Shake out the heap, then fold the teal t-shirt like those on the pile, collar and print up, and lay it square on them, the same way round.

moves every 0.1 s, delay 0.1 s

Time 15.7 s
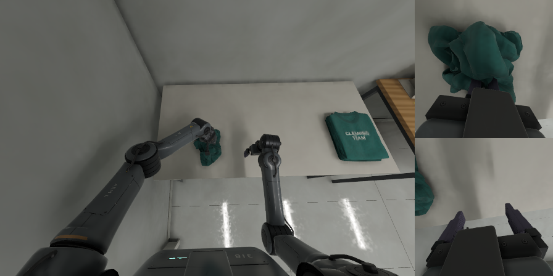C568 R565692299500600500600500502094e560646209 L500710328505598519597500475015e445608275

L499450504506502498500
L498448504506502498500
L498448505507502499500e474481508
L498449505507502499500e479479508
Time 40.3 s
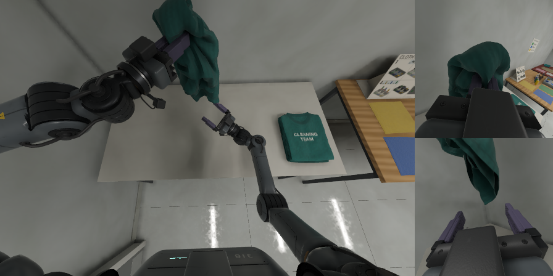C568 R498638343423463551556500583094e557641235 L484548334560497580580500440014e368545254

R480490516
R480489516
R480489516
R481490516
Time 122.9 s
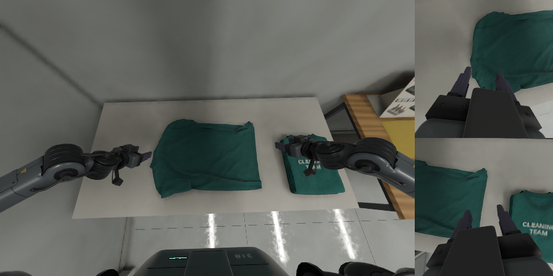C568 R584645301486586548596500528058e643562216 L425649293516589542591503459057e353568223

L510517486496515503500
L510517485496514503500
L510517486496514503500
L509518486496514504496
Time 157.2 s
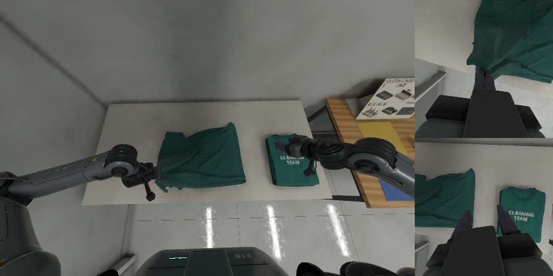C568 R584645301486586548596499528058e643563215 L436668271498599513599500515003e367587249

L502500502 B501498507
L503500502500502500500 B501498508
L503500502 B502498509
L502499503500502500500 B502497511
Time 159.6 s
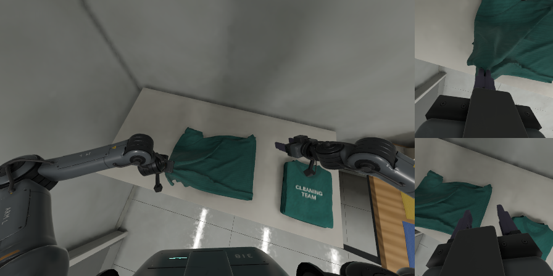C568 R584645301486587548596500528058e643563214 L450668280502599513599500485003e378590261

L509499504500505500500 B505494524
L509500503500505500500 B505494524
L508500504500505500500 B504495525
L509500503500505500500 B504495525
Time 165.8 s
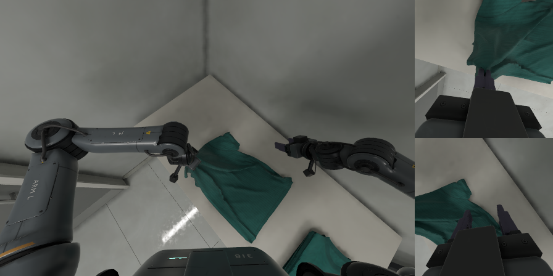C568 R584645301486586548596500528058e643563216 L480655284509599511576500435003e403578282

R500521500e500520500 Le500499504
R500522500e500520500 Le500499503
R500522500e500520500 Le500498502
R500522500e500521500 Le500499501
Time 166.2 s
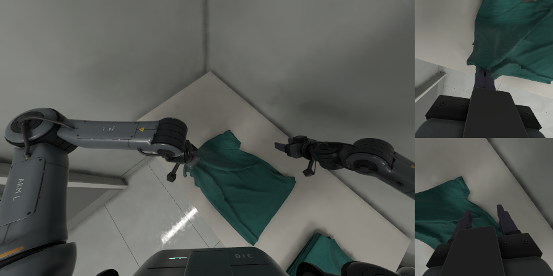C568 R584646301486586548596500528058e643563216 L480646284509599511576500435003e403569283

R500522500e500522500 Le500500501
R500522499e500522500 Le500501500
R499522500e500522500 Le499501499
R499520500e500521500 Le499501499
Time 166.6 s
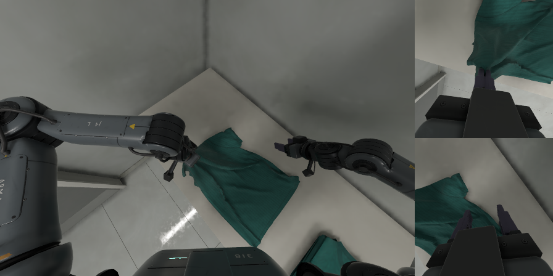C568 R584646301486586548596500528058e643563216 L480637284509599511576500435003e403559284

R500519500e500520500 Le499502498
R501519500e500520500 Le499503498
R500519500e500520500 Le499503497
R500517500e500519500 Le499503497
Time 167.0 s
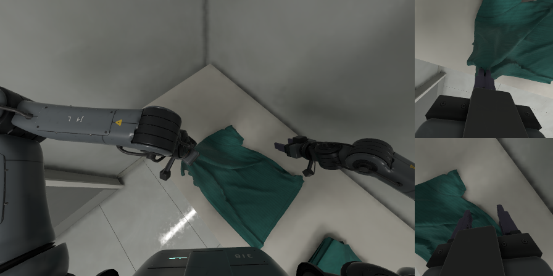C568 R584646301486586548596500528058e643563216 L480627284509599510576500435003e403551283

R500516500e500518500 Le499504497
R500514500e500515500 Le499503497
R500512500e500513500 L500501500e499502497
R500511500e500511500 Le500502498
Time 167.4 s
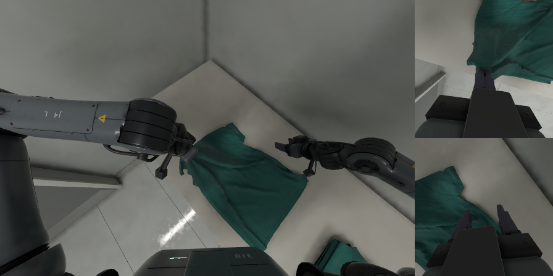C568 R584645301486587548596500528058e643563216 L480619284509599510576500435003e403544282

R500510500e500509500 Le500502498
R500507501e500507500
R500505501e500505500
R500503500e500503500
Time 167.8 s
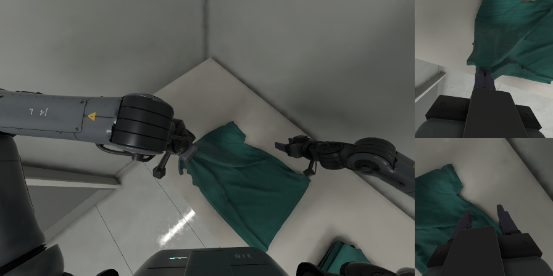C568 R584645301486586548596500528058e643563216 L480615284509599510576500435003e402541281

hold
hold
hold
hold
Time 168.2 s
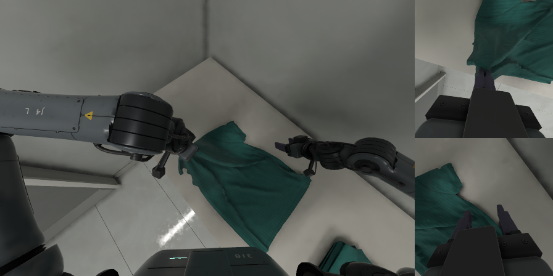C568 R584645301486586548596500528058e643562216 L480614284509599510576500435003e402540281

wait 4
R494502504499498500500
R488505509498497499497
R481507514497495499500
R476509517497493499500
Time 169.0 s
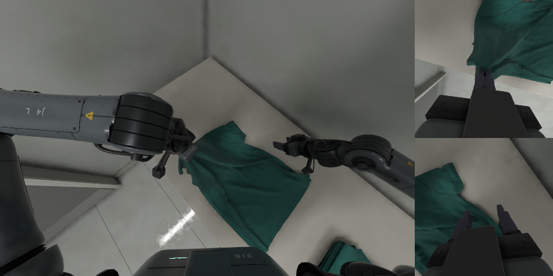C568 R582646303485587547595500531058e642568218 L480614284509599510576500435003e402540281

R474510518496492498500
R474511519496493498496
R474511519496493498500
R475512518496493498500e478523533
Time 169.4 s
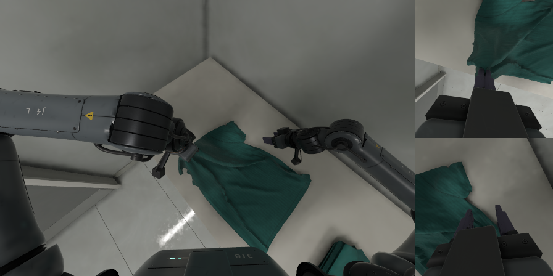C568 R571650311482590540591500541051e636587232 L480614284509599510576500435003e402540281

R476511519496492498500e479513533
R476511519496493498497e480504534
R476512520496494498500e480498535
R477512520496495497500e478495535
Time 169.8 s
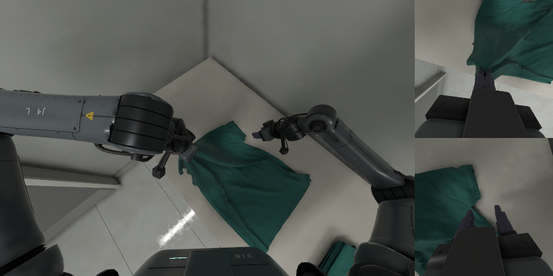C568 R560655319481593532586500551048e626594247 L480615284509599510576500435003e402540281

R477511520496496497500e476493534
R477511520496496497500e475492533
R478512520496496497500e473493531
R478512519496496497497e471493529
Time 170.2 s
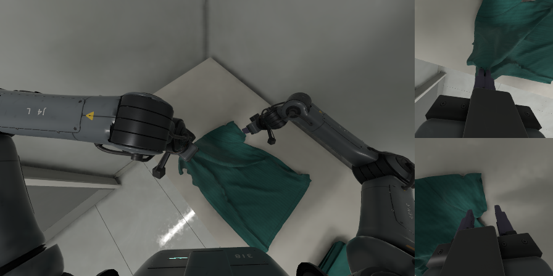C568 R550660328483595525582500557048e616591262 L480615284509599510576500435003e402540281

R479514520496496497500e468496527
R480517519496496497500
R483520517496497496500
R485523515495499496500
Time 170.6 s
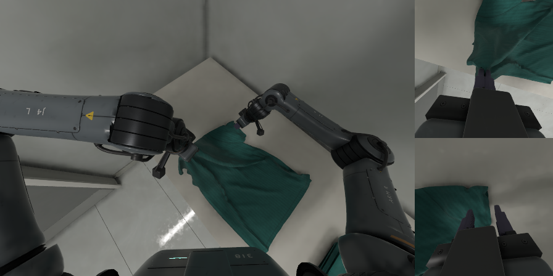C568 R541667337486597517578500562045e602589274 L480615284509599510576500435003e402540281

R489524512496500497500
R493523508498500497500
R498520503499500498500
R499514501
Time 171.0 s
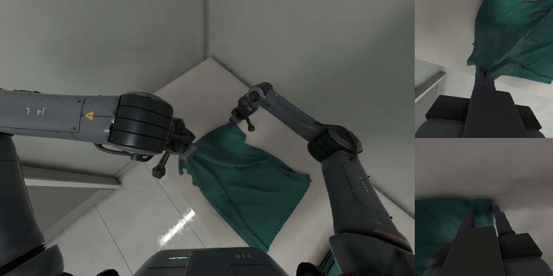C568 R536677343491599511578500563045e588592280 L480614284509599510576500435003e402540281

R500507501
R500502500
hold
hold
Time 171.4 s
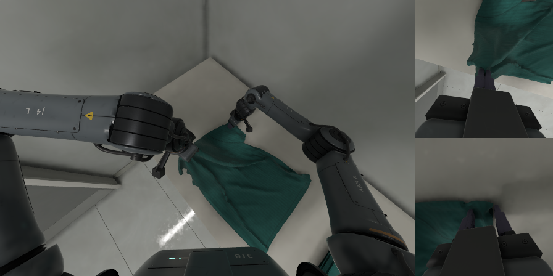C568 R536681343491599511578500563045e586593280 L480614284509599510576500435003e402540281

hold
hold
R500501500
R500502500
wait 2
R500501500500500500490
R500501500500500500490
R500502500500500500490
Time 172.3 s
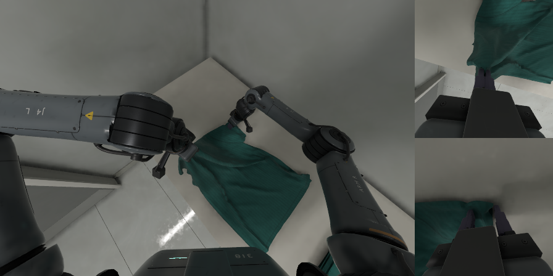C568 R536681343491599511578500563045e586593280 L480614284509599510576500435003e402540281

hold
R500501500500500500503
hold
R500501500501500499494
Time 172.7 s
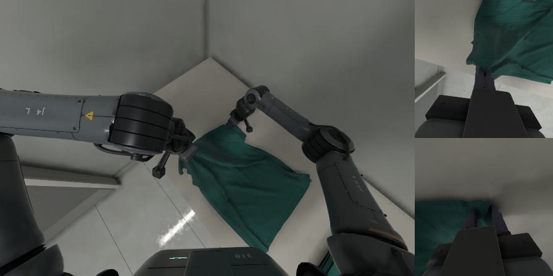C568 R536681343491599510578501563036e586593280 L480615284509599510576500435003e402540281

hold
R501502500500500500500
hold
hold
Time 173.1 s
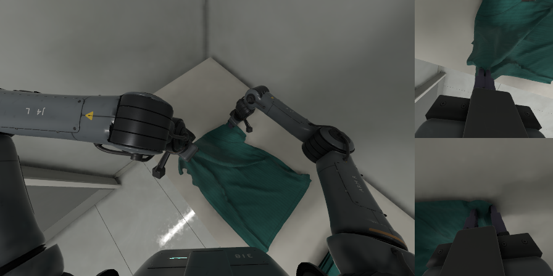C568 R536681343491599511578500563030e586593280 L480614284509599510576500435003e402540281

hold
R500501499500500500492
hold
hold
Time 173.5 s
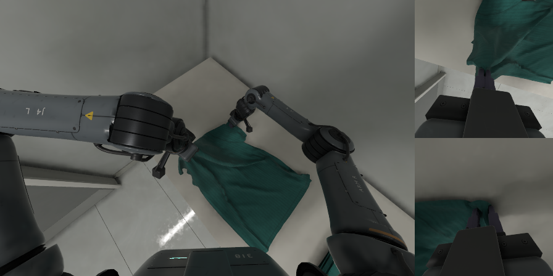C568 R535681343491599510578501563022e586593280 L480614284509599510576500435003e402540281

R501502500
R501502500501500499492
hold
R500501499500500500494
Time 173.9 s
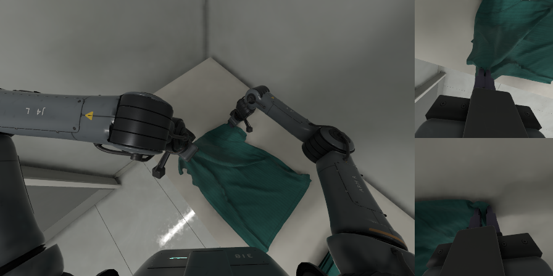C568 R536681343491599511578500563014e586593280 L480614284509599510576500435003e402540281

hold
R501502499500500500495
hold
hold
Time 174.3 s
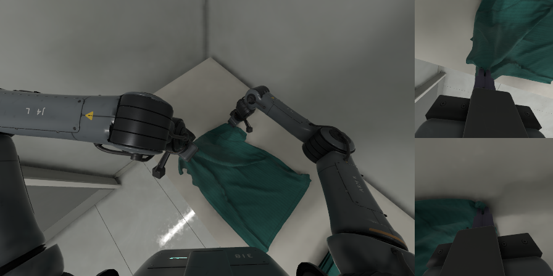C568 R536681343491599511578500563003e586594280 L480614284509599510576500435003e402540281

hold
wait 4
R502497501 L497504500e498498498
R504491502501500499500 L495509499e495497497
R506484504502501499500 L492515500e493497496
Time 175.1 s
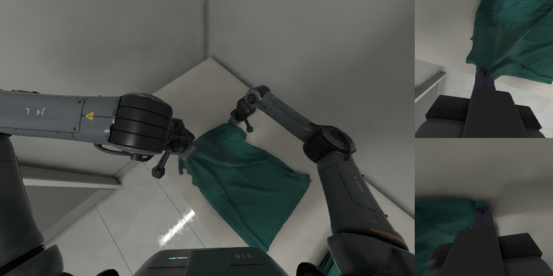C568 R536680343491599511578500563003e587593280 L480616284509599510576500435003e402540280

R507480506502501499500 L490519501e491496495
R507480506502501498500 L489520500e491497495
R506482505502501498500 L488520500e492497495
R507485505502501498500 L488520500e492499496
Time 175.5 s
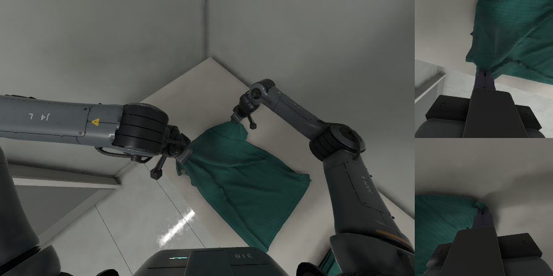C568 R539672345493599514579496562003e589590281 L475624284509599510576500435003e399539279

R507487504503501499500 L488521500e492504497
R506489504503501499500 L489521501500501500500
R504493503502501498500e504491501 L489521501
R503496503502501498500e503491501 L488520501
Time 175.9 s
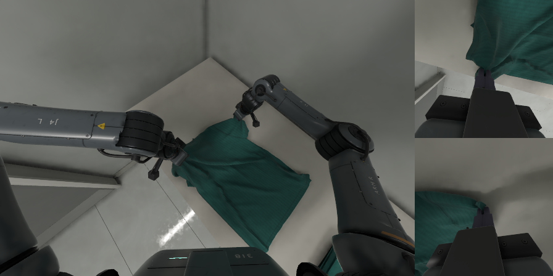C568 R542667347496598518579492560003e592587280 L470633284509599510575500434003e395541277

R503499502503501499500e505495499 L488520500
R503502501503500499500 L488521500499499500500
R503503501503500499500 L487521499499499501500
R502504501504501499500 L487520500500499501500
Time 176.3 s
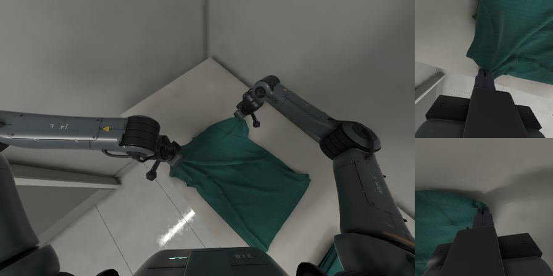C568 R543667348498597522580489559003e594585280 L465643285509599509576499435003e391547276

R502505500504501499500 L488519500
R503506500503500498500 L488520499499499501500
R502506501504500498500 L487520500
R502506502504501499500 L488521502
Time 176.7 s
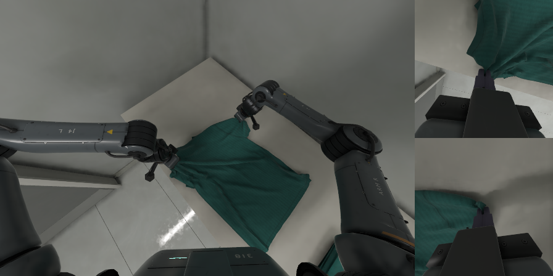C568 R544669348500596527580484558003e596586279 L459652284507599509577500436003e388553275

R502506501504501499500 L489521503500499500500
R503506502504501498500 L491521505499498501500
R504506504505501498500 L493521508
R507505508505502498500 L497519511
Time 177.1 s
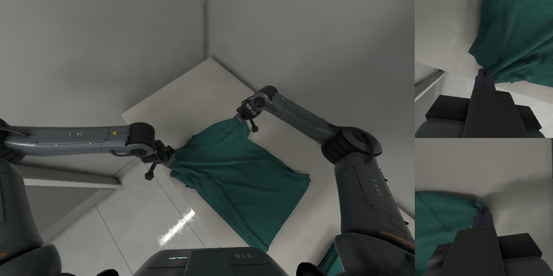C568 R545672349502594533580478556003e597588278 L455661286506600508578500437003e385559273

R510505509505502497500 L501518513500499500500
R512505510505502497500 L504517515500498500500
R513504511505502498500 L506515517
R513504512505502498500 L507514518500499501500
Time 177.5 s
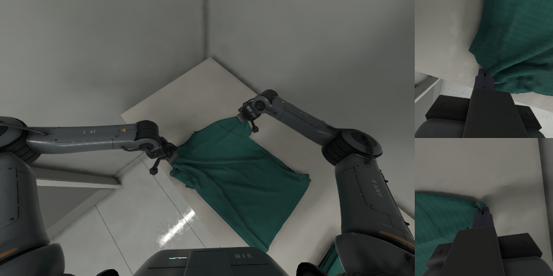C568 R550674353507591540581471551003e598589277 L456669292506600507579500439003e387564275

R513504513505502497500 L507512519499499501500
R514503513505502497500 L507510520
R513503514505502497500 L507508521
R513503516506502497500 L508507522
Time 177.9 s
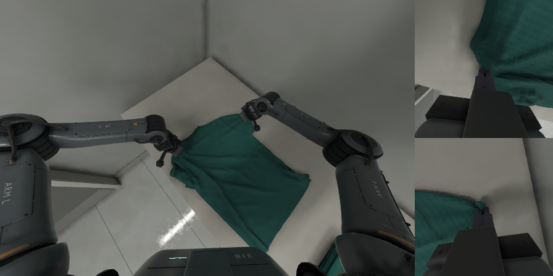C568 R556675358512588546581465547003e599590276 L459674301505600506580500439003e393568278

R512502517506502498500 L509506522
R511502517505501498500 L509505522501499500500
R511501518504501498500 L509504522e517502508
R510501518504502498500 L508503520e515500507
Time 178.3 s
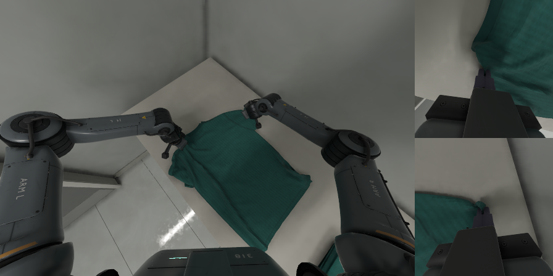C568 R561677366516584552581458542003e598591276 L463677310505600507580500440003e399570281

R509501516504502498500 L507502518e514500506
R506500511503501498500 L505501513
R504500507502500499500 L504500508
R502500504 L502500504
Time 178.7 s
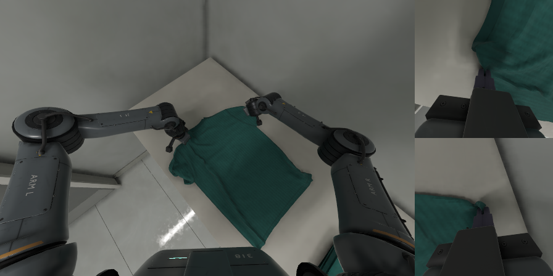C568 R565677372519581556580455538003e595591277 L466678317505600507580500440003e406570284

R500500501501500500500
hold
hold
hold
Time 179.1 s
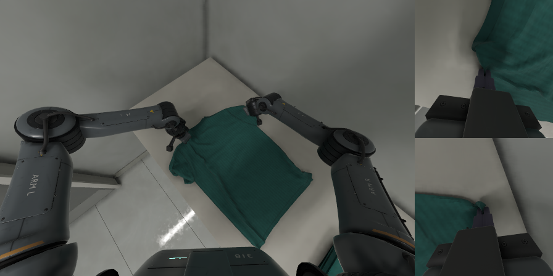C568 R565677372519580556580454538003e595591277 L466678318505600507580500440003e406570284

hold
R502500503500500499500 L501500502
R505501505 L503500503
R507500508501500499500 L505501505
R510500510502500498500 L507501507
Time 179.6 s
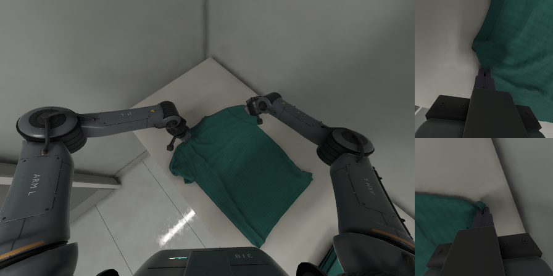C568 R566677374520580556580453538003e595591278 L467678319505600507580500440003e407570285

R510501511502500498500 L507501507
R509501512502500498500 L506501507
R509500512502500498500 L506502507
R509500511502500498500 L506502507
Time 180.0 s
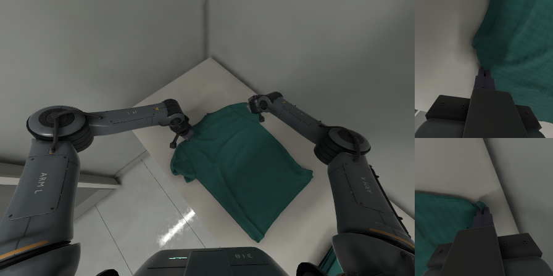C568 R570677378522578558578450537003e593591279 L470678322505600507580500440003e411571286

R507500508 L505501505
R504500505 L503500503
R502500502501500500500 L501500501
hold
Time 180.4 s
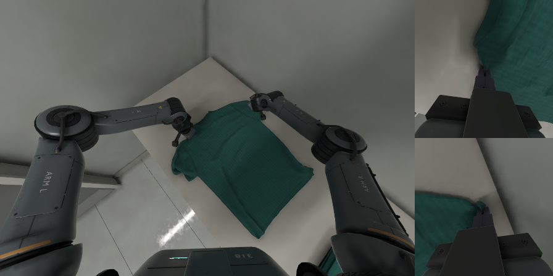C568 R573677382523577560578449536003e591591279 L472679324505600507580500440003e413572286

hold
hold
R501500501500500500510 L499500502500500500510
R502500502500500500519 L499500502500500500519
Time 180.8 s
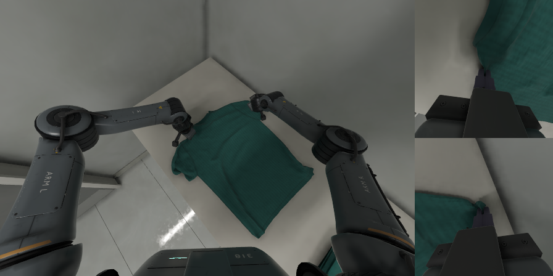C568 R573677381523577560578449536003e592591279 L472679324505600507580500440003e414572286

R502500502 L499500502
R502499502500500500529 L498499502500500500527
R502499502 L497499503
R502499503500500500508 L497499503
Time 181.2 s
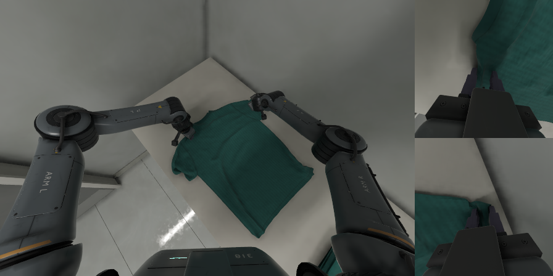C568 R574677382523577560578449536031e591591279 L471679325505600507580500440032e413572286

R502499502 L498498502
R502497501 L498496501500500500504
R502491502 L498490502
R502484503 L498484503
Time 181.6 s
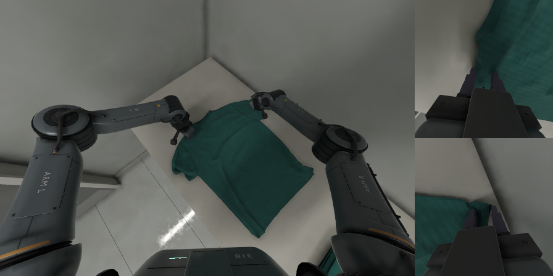C568 R575676383523577560578449536034e591591279 L470677326505600507580500440036e413571286

R502477502 L499478503
R502475501500500500503 L500476501e497484501
R501484501 L500485500
L499495500
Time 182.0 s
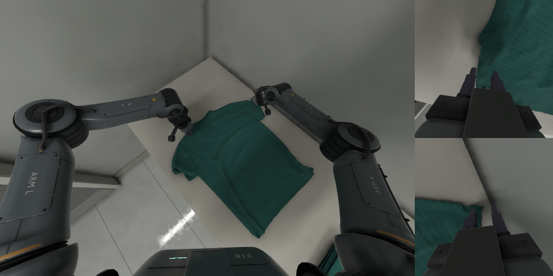C568 R576666384523577560578449536034e595587279 L470668327505600507580500440036e411566286

hold
R500501499
hold
hold
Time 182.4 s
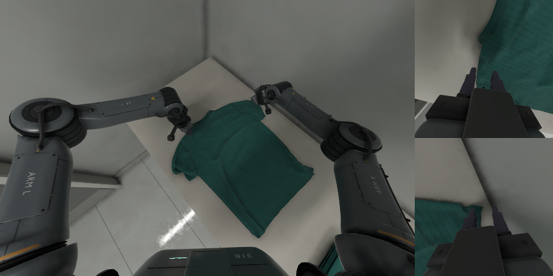C568 R576666384523577560578449536037e595586279 L469667327505600507580500440036e411565286

hold
R500500500
R500496500e498493502 L500496500e500496500
R500489500e498486502 L500489500e500489500
R500481501e499481501 L500482501e501482500
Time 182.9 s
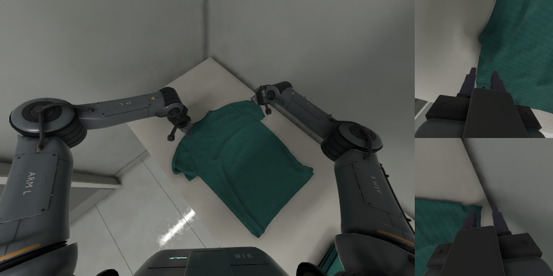C568 R576666384523577560578449536037e595586280 L469667326505600507580500440036e411565286

R500477500e500479500 L500477500e500478500
R500473500e501476500 L500473500e499475500
R500473500e501476500 L500473500e499475500
R500475500e500477501 L500475500e500476500
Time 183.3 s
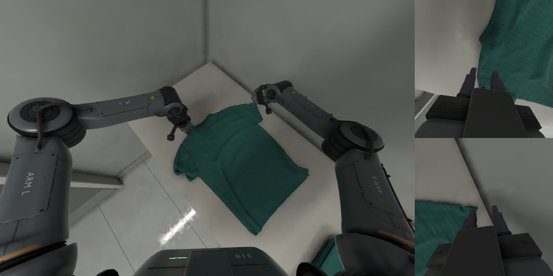C568 R576665384523577560578449536037e595586280 L469666327505600507580500440036e410565286

R500479500e499479501 L500479500e500479500
R500480500e499480501 L500481500e501480500
R500481500e499481500 L500481499e501481500
R500480500e499479500 L500479500e500479500
